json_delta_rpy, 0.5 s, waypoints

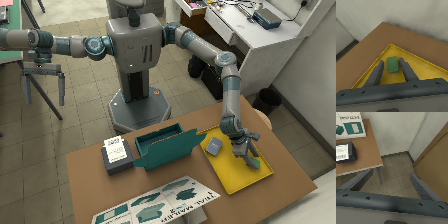R 380 -513 199, 62 -29 -73, -41 -91 1, 128. L 921 291 43, 53 47 -71, 66 -75 0, 54. Base. Camera 1040 -271 897, -50 28 -82, 39 92 7

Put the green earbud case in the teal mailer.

{"right": {"position": {"x": -0.3, "y": 0.3, "z": 0.2}}, "left": {"position": {"x": 2.8, "y": 2.2, "z": -14.8}, "rotation": {"roll": 0.2, "pitch": -0.1, "yaw": -0.2}, "grip": 0.21}, "base": {"forward": -0.1, "left": 0.4, "turn_left": 0.0}}
